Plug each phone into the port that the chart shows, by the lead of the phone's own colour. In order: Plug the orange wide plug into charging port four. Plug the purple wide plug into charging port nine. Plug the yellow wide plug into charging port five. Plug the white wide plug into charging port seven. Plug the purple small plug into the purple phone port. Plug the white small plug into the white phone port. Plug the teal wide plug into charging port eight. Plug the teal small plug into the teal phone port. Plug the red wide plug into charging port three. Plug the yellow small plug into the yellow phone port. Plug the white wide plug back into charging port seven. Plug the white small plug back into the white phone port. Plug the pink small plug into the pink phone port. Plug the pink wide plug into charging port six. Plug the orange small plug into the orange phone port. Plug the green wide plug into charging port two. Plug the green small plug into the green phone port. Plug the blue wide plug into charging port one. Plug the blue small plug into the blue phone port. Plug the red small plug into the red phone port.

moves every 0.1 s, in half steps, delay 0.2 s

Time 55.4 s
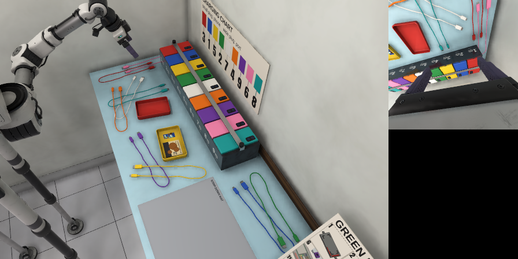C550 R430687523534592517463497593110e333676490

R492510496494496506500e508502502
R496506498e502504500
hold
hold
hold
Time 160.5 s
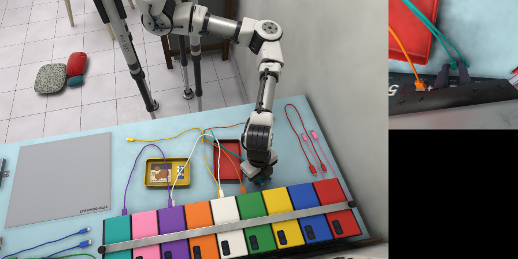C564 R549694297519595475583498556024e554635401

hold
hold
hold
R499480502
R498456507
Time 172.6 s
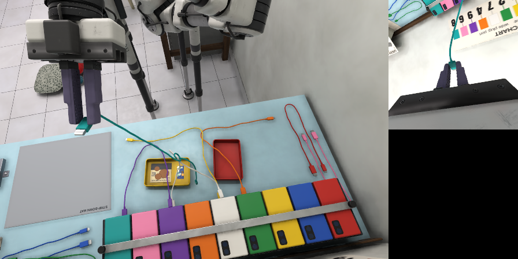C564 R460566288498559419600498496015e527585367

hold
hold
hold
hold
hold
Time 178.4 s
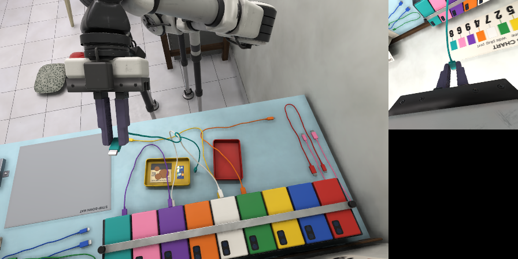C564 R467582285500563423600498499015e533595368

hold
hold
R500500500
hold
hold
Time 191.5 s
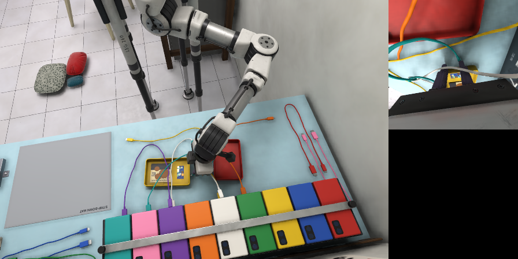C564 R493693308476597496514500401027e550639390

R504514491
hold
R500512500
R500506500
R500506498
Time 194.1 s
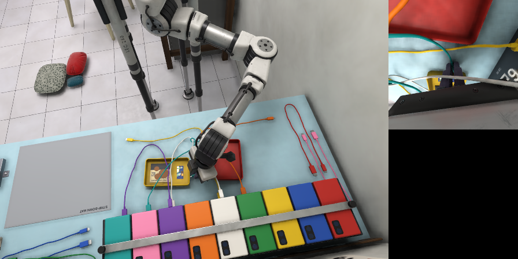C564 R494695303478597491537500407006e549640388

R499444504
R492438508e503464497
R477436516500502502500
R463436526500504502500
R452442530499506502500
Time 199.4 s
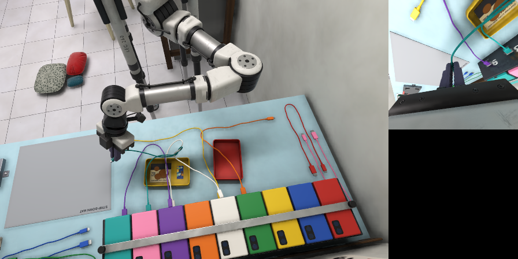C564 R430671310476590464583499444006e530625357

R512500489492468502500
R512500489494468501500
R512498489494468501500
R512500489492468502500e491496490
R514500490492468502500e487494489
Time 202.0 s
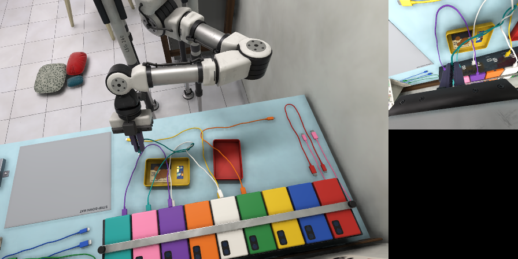C564 R453660315505588453600499508006e537619366

R555470538513498501500
R555474538513498501500e533494558
R554478534514498499500
R555482532514498499500
R555488532513496501500e525494560
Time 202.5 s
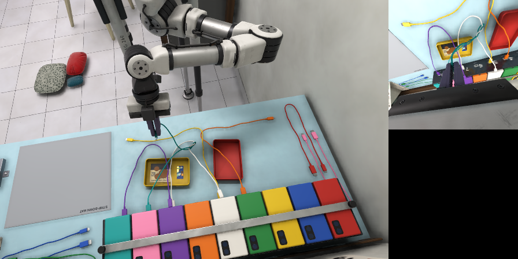C564 R467653325504593463600499508006e546619380

R555492532513496501500e523472568
R555494530513494501500e521474567
R555494530513494501500e517488562
R555496530513494501500e514494558
R555494530515494501500e512472565
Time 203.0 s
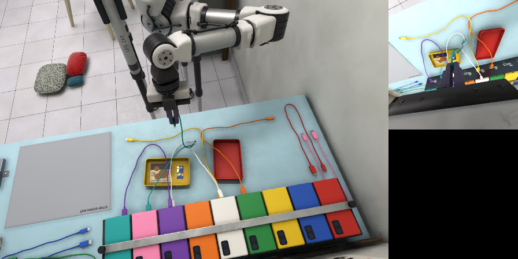C564 R482650334505597475599498512006e553615399

R548494525513496501500e508472558
R538496521509496502500
R523498511506498500500
R509500504
hold
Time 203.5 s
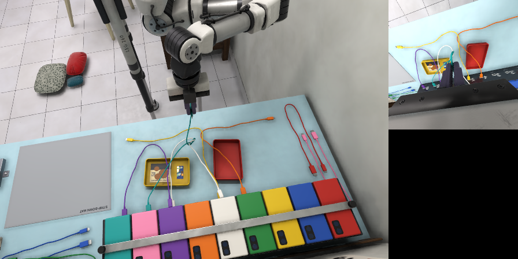C564 R493648340504599485599498516006e555611410

hold
hold
R486510495498498500500
R472522488
R461530483498496499500
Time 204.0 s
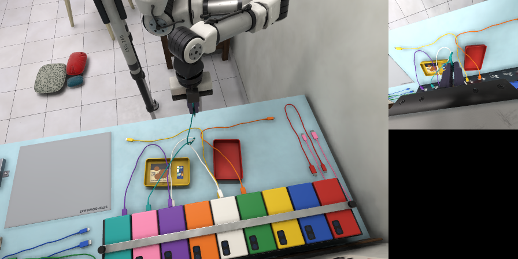C564 R494649340504599486599498517006e555612410

R456534482498496499500
R452536481496494501500
R452536481
R452536481498496500500e485496448
R452536481498496499500
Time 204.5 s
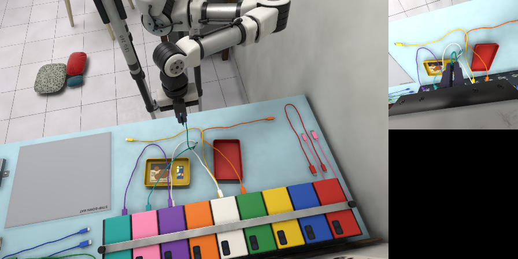C564 R484657336505599484598498520006e553612400

R452536481496494499500
R454534482
R459532483498496500500
R468524485498496500500
R482514492
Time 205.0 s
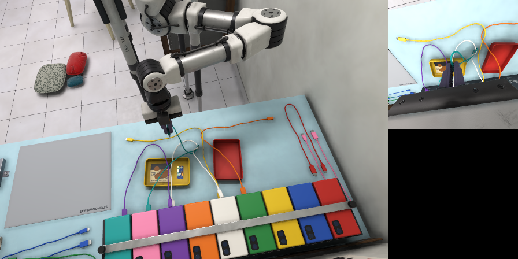C564 R472666331507598482597498524006e548612386

hold
hold
hold
hold
R497502503500512500500
R496506507498524500500
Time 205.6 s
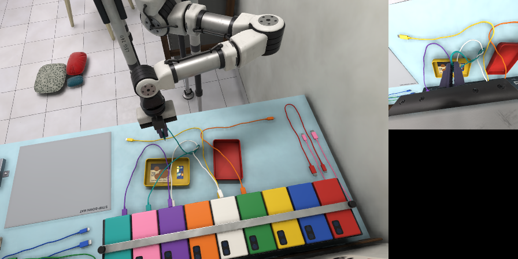C564 R469669330507598481597498525006e546613380

R493510512498538499500
R491512515498548499500e511514518
R489514515498552500500e512514522
R491514515496552501500
R492514516496552501500
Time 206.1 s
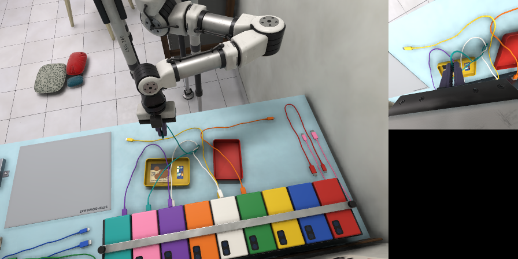C564 R467671332502598479600498501006e548616383

R492512516498552500500
R492514516498554500500
R489514515498554500500e512518522
R489514515498552500500e509516518
R491512515498552500500e508514517
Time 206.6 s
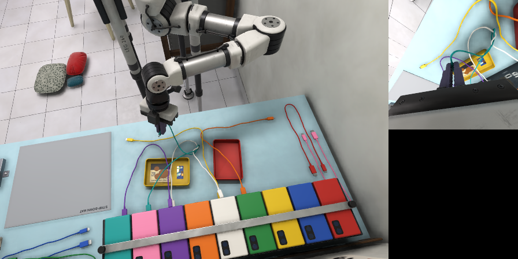C564 R465674336491597479589498455006e551622389

R491512515499554502500
R491514515499552502500
R489518515498550500500
R491516513498546500500
R490518511498544500500
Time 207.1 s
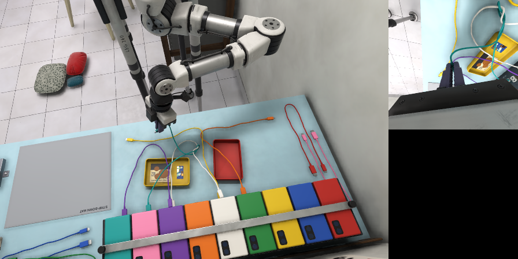C564 R463678340481597485559499419006e552627393

R490520511499542502500e498510499
R488520511498542500500e496508493
R488520511498542500500
R488520509500542500500
R490520509500542502500
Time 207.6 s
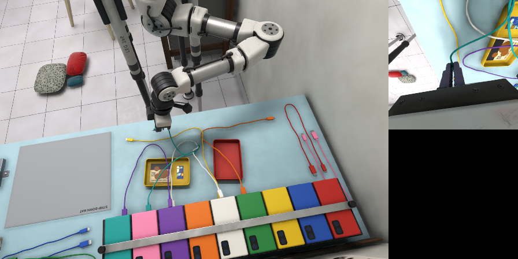C564 R460683343476597492523498403006e552630393

R490520509500542502500
R490520511498542500500
R490524511498540500500
R492528508500534500500e494506485
R495532503500520500500
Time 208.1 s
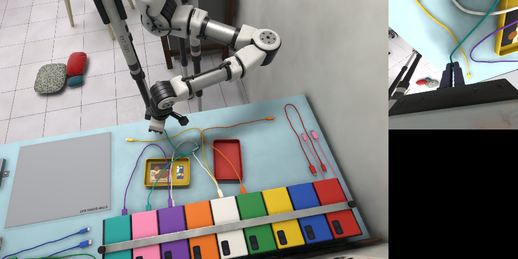C564 R457688345474596502485498401006e550635390

R498532500
R499520502
R500506500500500500500
hold
R500500500
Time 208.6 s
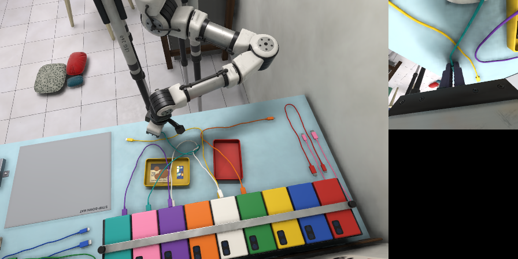C564 R456695346474596506469498405006e549637388

R500500500500500500519
R500502502501502498500
R502504500502502493500
R502504500
R502500500
R502484501
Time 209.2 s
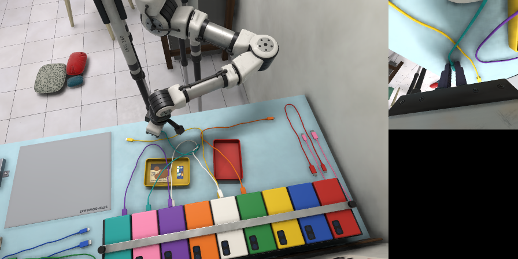C564 R456696346477597508468500405024e548636385

R504468499
R506460499
R504464499502500500500
R502478500
hold
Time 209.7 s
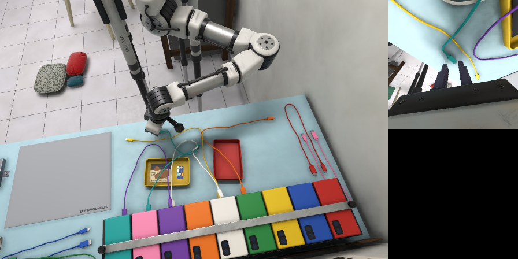C564 R457690346477597508468500405025e549634386

hold
R500500500
hold
hold
hold
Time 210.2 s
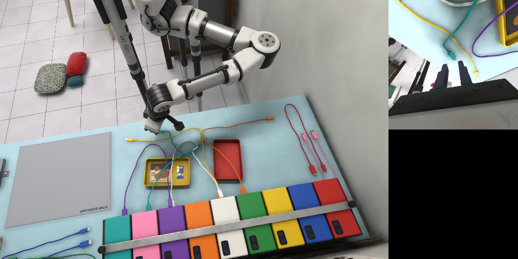C564 R457688346477597509468501405025e549633386

hold
R502502500500494500503
R502506500500486500500
R504508499500480502500
R504510499500478502500
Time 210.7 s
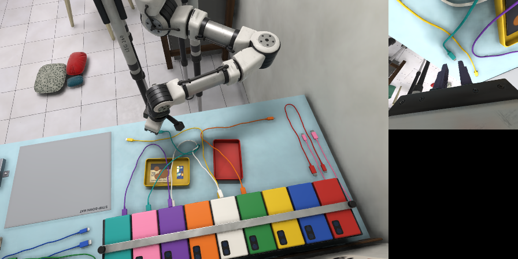C564 R457688346477597508469501405025e549633386

R504510499500478500495e505500513
R502510500500478500500
R504510499500478500500
R504512499500478502505
R504510499500478502500
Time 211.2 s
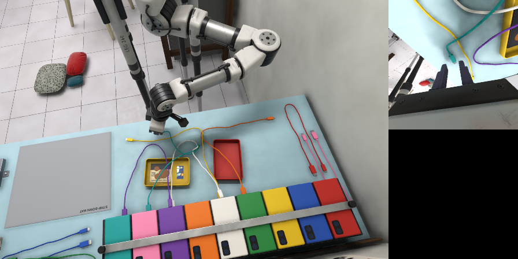C564 R458690346476597504488501401028e550634389

R504512499500480502500
R504518499500486500500
R502524500
R500516500500498500500
hold
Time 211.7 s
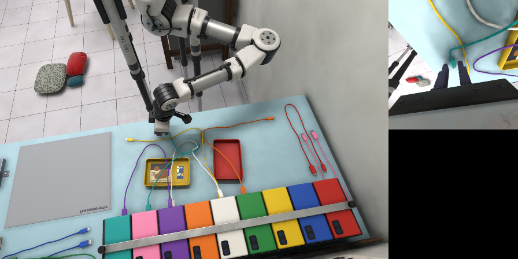C564 R459694346474597499505501400023e551637393

R500500500
R500500500500500500477
hold
hold
hold
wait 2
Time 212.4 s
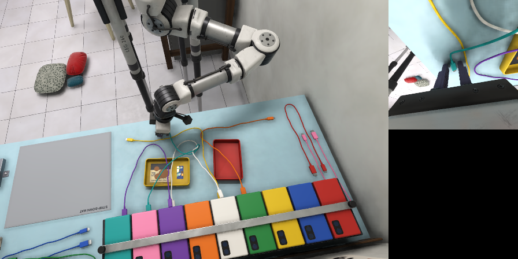C564 R459696346474597499506501400023e551638393

hold
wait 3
R501482498500498500500
R500462494500494500500
R491452482500478500500e498474482
R480454468500462500500e491472465
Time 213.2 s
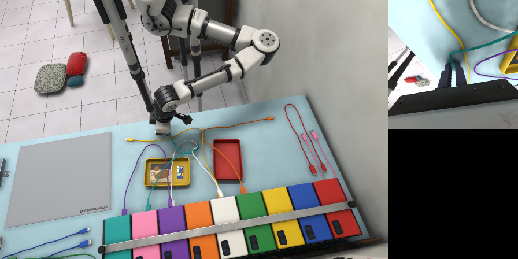C564 R459695345474597499507501400011e551638393

R473456457500450500500
R470456452500446502500
R470456452499444502500
R469458450500444500500
R469462448500444500500
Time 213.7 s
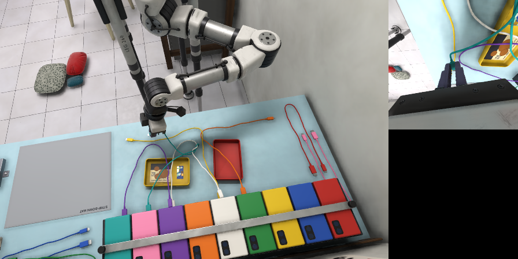C564 R454683337476597490539500408011e549631384

R468466446500446500500e461466435
R471472441500446500500e460466440
R472478437500448500500e456470441
R473484433500450500500e455478443
R474488430500450500500e449478445
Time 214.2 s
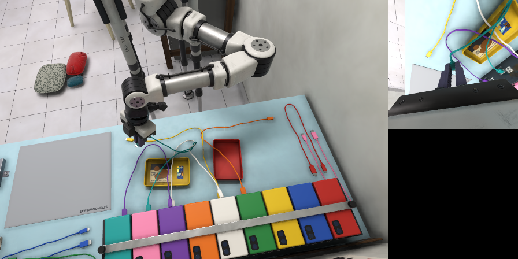C564 R446673323484596479578499438011e540623369

R476488428500448498500
R474488428500448498500
R475486426498450500500
R476492421498452500500
R484500411500458500500e440492457
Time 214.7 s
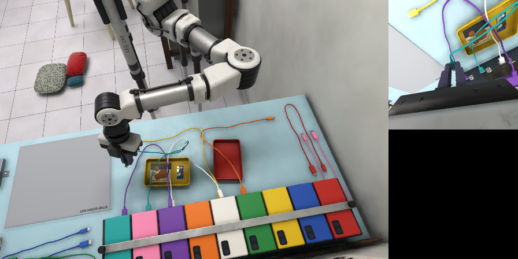C564 R440669305496596474598498479011e526618354

R490508403500466498500e441494461
R499512405498476499500e452500471
R502512417498486499500e461510477
R504510435498494500500e473510484
R505506453e484500492
